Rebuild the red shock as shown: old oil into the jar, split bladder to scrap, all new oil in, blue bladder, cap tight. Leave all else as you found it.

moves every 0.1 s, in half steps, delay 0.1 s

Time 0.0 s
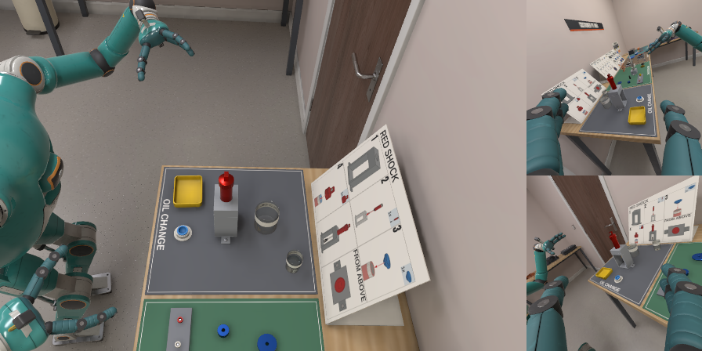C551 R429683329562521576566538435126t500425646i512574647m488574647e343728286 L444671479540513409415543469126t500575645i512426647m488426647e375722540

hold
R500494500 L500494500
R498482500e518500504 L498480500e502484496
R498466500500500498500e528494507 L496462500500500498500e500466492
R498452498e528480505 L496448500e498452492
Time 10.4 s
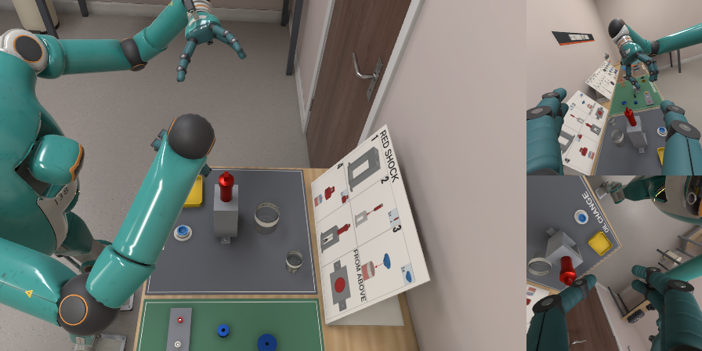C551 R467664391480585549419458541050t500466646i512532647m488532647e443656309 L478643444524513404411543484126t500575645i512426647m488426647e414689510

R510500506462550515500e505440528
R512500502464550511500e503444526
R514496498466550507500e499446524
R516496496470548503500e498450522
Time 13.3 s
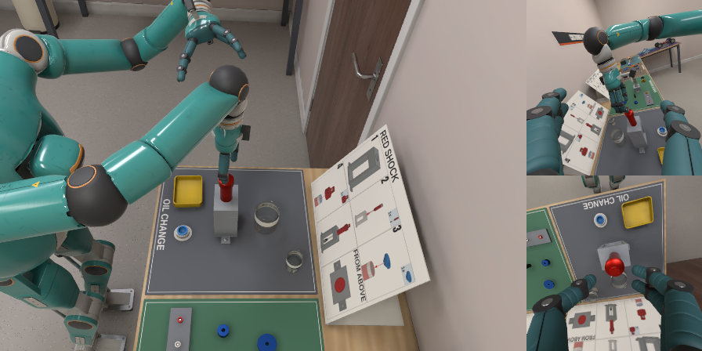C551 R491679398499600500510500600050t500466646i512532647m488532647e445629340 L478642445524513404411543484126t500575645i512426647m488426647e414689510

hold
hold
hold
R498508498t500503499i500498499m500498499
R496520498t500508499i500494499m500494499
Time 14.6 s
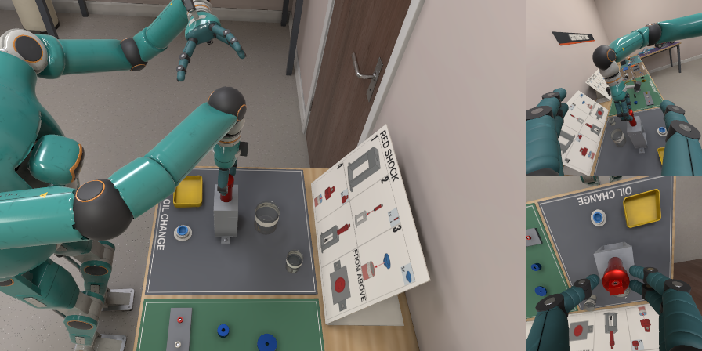C551 R490691397500600500510500600042t500470645i512529647m488529647e446634337 L478642444524513404411543484126t500575645i512426647m488426647e414689510

Rt500504500i500495500m500495500
Rt500512500i500488500m500488500
Rt500512500i500488500m500488500
Rt500503499i500497499m500497499
Rt500516493i500488495m500488495
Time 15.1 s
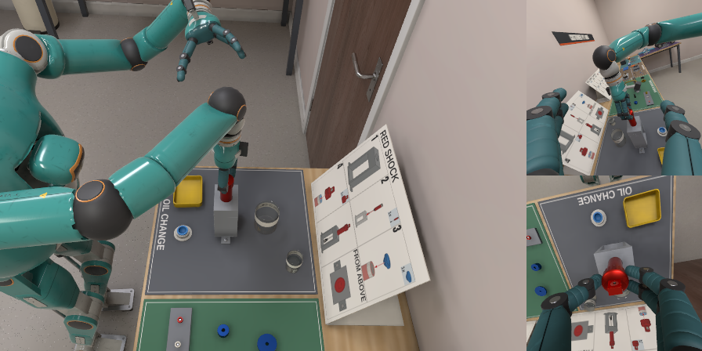C551 R490690397500600500510500600030t500476646i512523647m488523647e446634337 L478642444524513404411543484126t500575645i512426647m488426647e414689510

Rt500530483i500477489m500477489
Rt500537479i500471487m500471487
hold
Rt500536479i500470486m500469486
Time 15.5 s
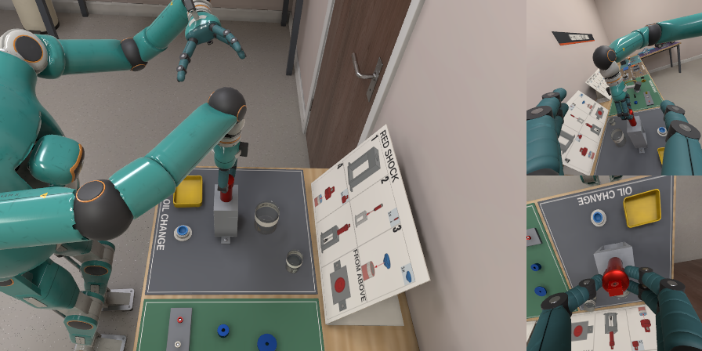C551 R490691397500600500510500600027t500478644i512522646m488522646e446634337 L478642444524513404411543484126t500575645i512426647m488426647e414689510

Rt500536480
hold
hold
R500500500498490500500
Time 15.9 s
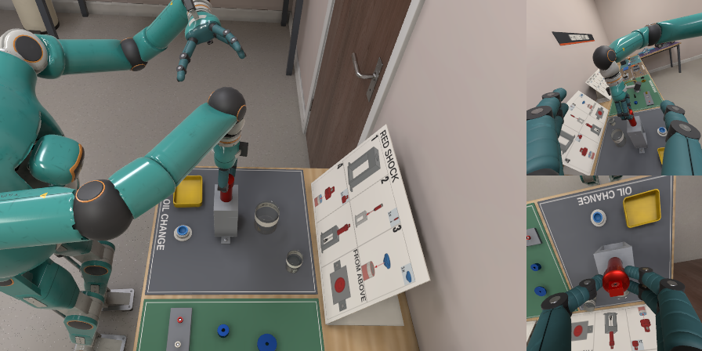C551 R490691397500600501510499600027t500478644i512522646m488522646e446634337 L478642444524513404411543484126t500575645i512426647m488426647e414689510

R500500500498476500500
R500500500500462500500
R500498500500452500500
R500498500500436500500
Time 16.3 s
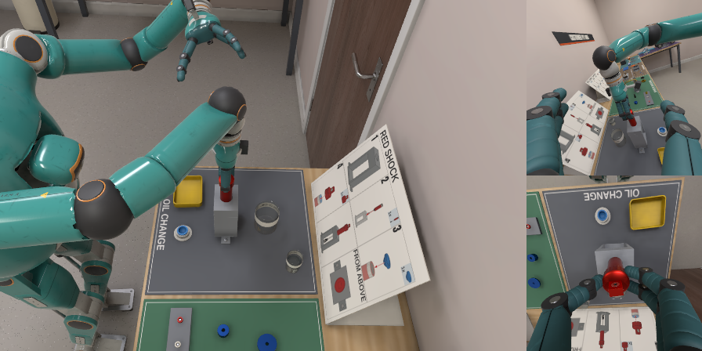C551 R490691397500600500494500600026t500478644i512522646m488522646e446635337 L478642445524513404411543484126t500575645i512426647m488426647e414689510

R500498500500422500500
R500498500500408500500
R500500500500404500500
R500500500500436500500
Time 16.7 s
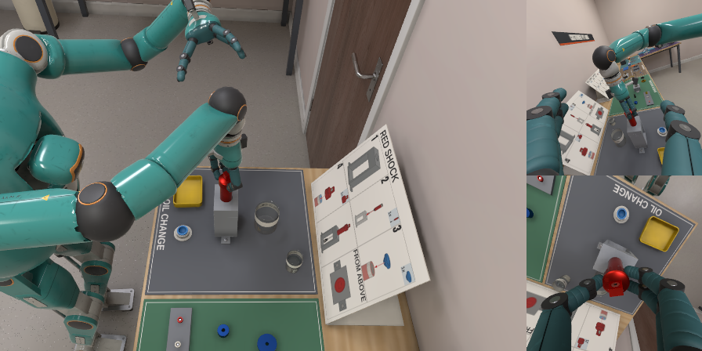C551 R490691397500600500435500576026t500479644i512521646m488522646e447636337 L478642444524513404411543484126t500575645i512426647m488426647e414689510

hold
hold
hold
R502498500500470500500t500531484i500474489m500473489
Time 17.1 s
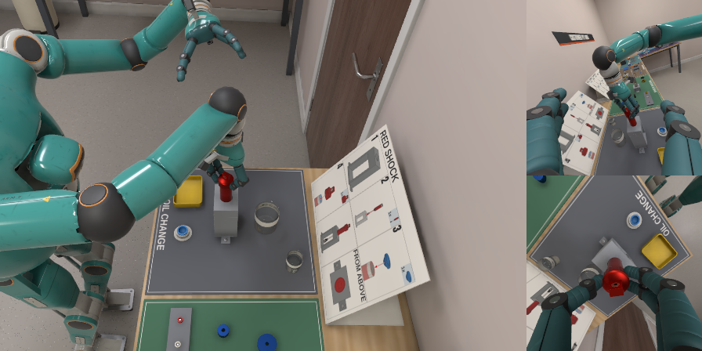C551 R490691398500600500422500563026t500479644i512521646m488522646e447636337 L478642444524513404411543484126t500575645i512426647m488426647e414689510

R502498500500436500500t500526489i500479493m500477492
R500498500500408500500t500522491i500481494m500480493
R500498500502392498500t500519493i500484495m500483494
R500500500502382500500t500514496i500488497m500487496
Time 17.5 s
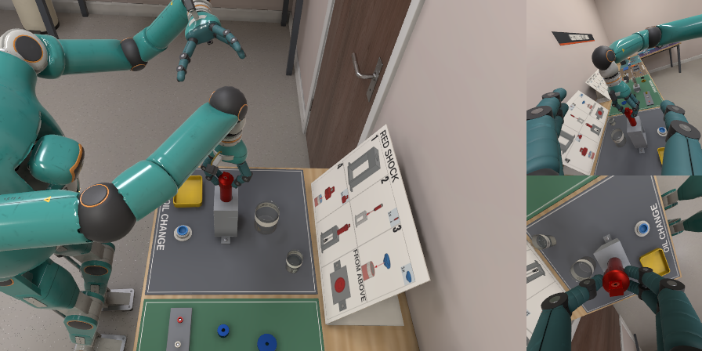C551 R491691398500600500403500526027t500478644i512522646m488522646e447637338 L478642444524513404411543484126t500575645i512426647m488426647e414689510

R500500500500380500500
R500500502500380500500
R500500502500382500500
R500500500500380500500
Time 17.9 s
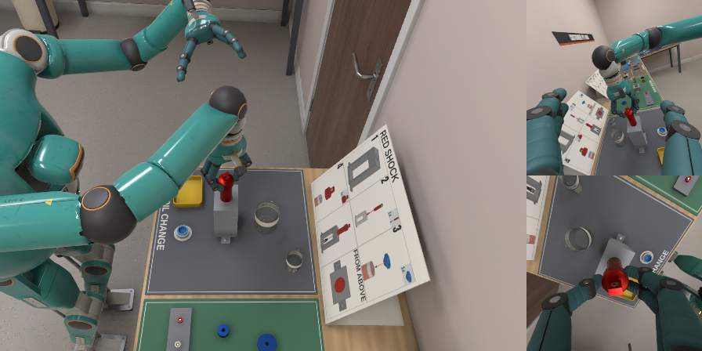C551 R491690398500600500419500442028t500477645i512521647m488522646e447639338 L478642444524513404411543484126t500575645i512426647m488426647e414689510

R500500500502380500500
R498500500502380500500
R498500500500380500500
R498500500500380500500
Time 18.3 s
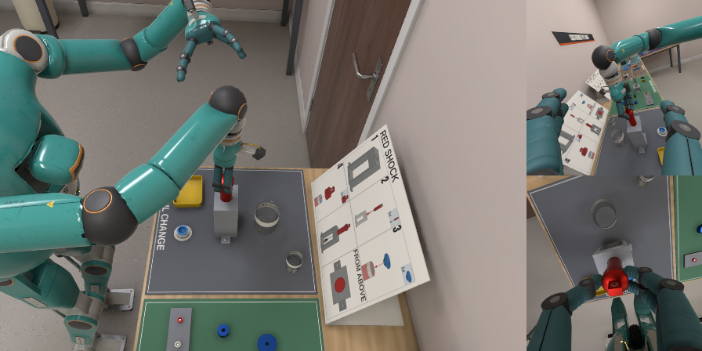C551 R491690398500600500494500400028t500477645i512521647m488522646e447640338 L478642444524513404411543484126t500575645i512426647m488426647e414689510

R498500500500380500500
R498500498502380500500
R498500498502380500500
R500500498500382500500
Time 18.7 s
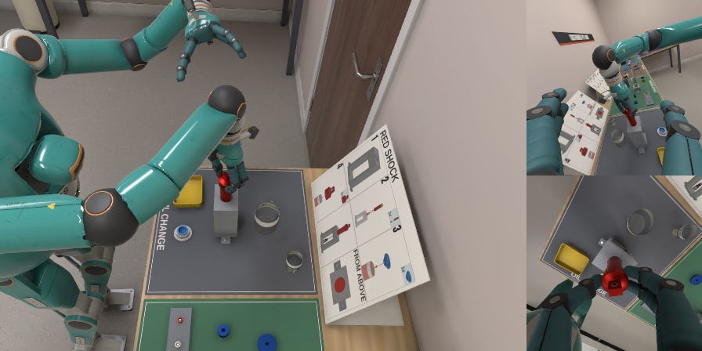C551 R490690398500600500581500442028t500477645i512521647m488522646e448641337 L478642445524513404411543484126t500575645i512426647m488426647e414689510

R500500498500380500500
R500500500500380500500
R500500498500384500500
R500500498500400500500
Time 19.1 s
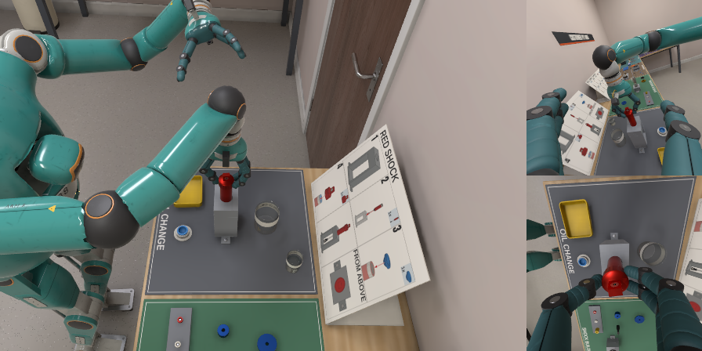C551 R490690398500600500599500515028t500477645i512521647m488522646e448642337 L478642445524513404411543484126t500575645i512426647m488426647e414689510

R500500498500422500500t500512496i500491497m500490497
R500500500500452500500t500504499i500497499m500497499
R500500500500486500500t500499500i500501500m500501500
R500500500500526500500t500498500i500502500m500502500
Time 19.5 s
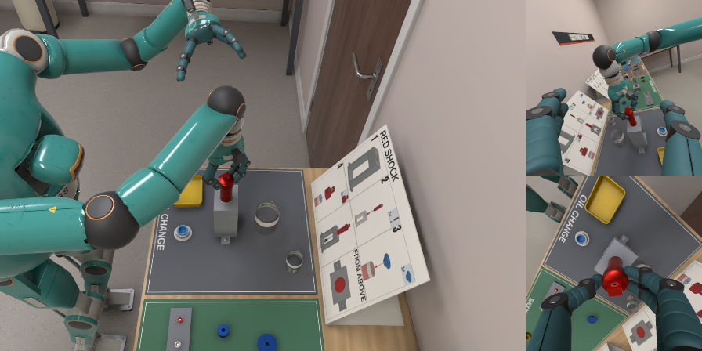C551 R490690398500600500573500568029t500476645i512522647m488523646e448642337 L478642444524513404411543484126t500575645i512426647m488426647e414689510

R500500500500560500500t500497500i500503500m500503500
R500500500500590500500t500497500i500503500m500503500
R500500502500610500500i500503500
R500498502500618500500
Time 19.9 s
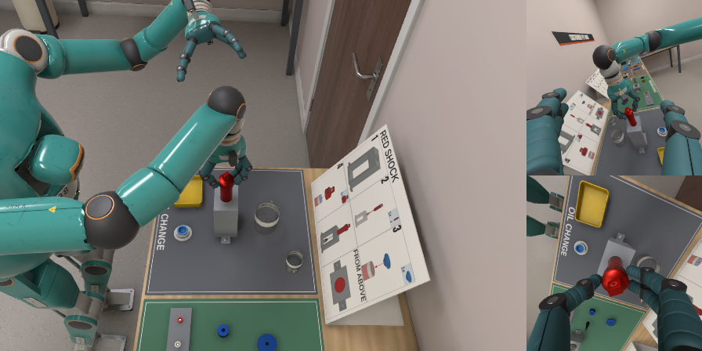C551 R490690398500600500594500534035t500473645i512525647m488526647e448642337 L478642444524513404411543484126t500575645i512426647m488426647e414689510

R500498502498618500500i500502500
R502500500498618500500
R502502500500620500500
R502500500500620500500
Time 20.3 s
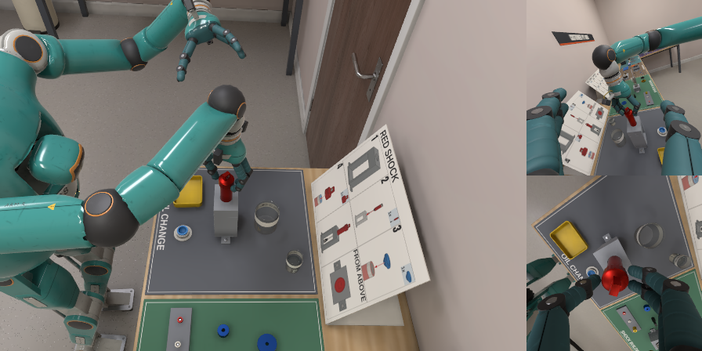C551 R490690398500600500586500449038t500472645i512527647m488527647e447641338 L478642444524513404411543484126t500575645i512426647m488426647e414689510

R502500500500620500500t500499500
R500500500500620500500
R500500500498620500500
R502500500498618500500
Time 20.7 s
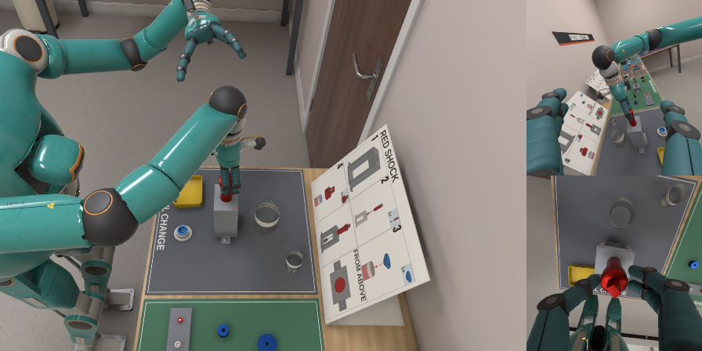C551 R491690398500600500514500401039t500472646i512528647m488527647e447640337 L478642444524513404411543484126t500575645i512426647m488426647e414689510

R502500500500618500500
R500500498500620500500
R500498498498620500500
R500500498498620500500
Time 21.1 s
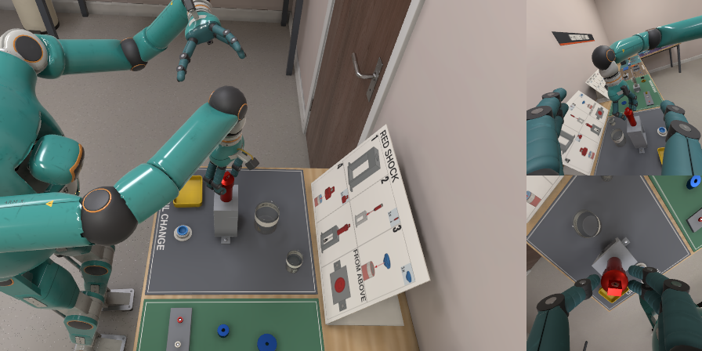C551 R491690398500600500432500427039t500471646i512528647m488527647e447639337 L478642444524513404411543484126t500575645i512426647m488426647e414689510

R500500498500620500500
R500500498500620500500
R500500498498618500500
R500500500498618500500
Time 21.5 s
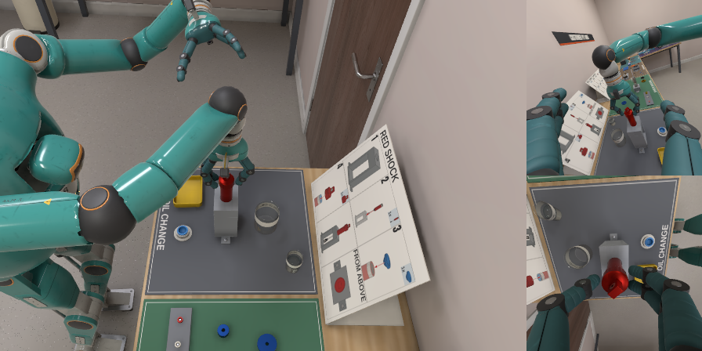C551 R491690397500600500402500519039t500471646i512528647m488527647e447637337 L478642444524513404411543484126t500575645i512426647m488426647e414689510

R498500500500620500500
R498500500500620500500
R500500498500616500500t500504500i500495500m500496500
R500500500500598500500t500512500i500488500m500489500
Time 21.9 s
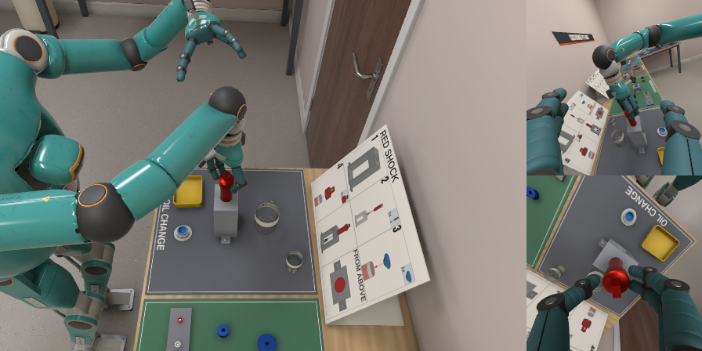C551 R491690397500600500443500582039t500471646i512528647m488527647e447636337 L478642444524513404411543484126t500575645i512426647m488426647e414689510

R498500500500574500500t500504499i500497499m500497499
R498500500500540500500t500509497i500493498m500493498
R500500500500506500500t500514494i500490496m500489496
R502500500500472500500t500515494i500488496m500487496
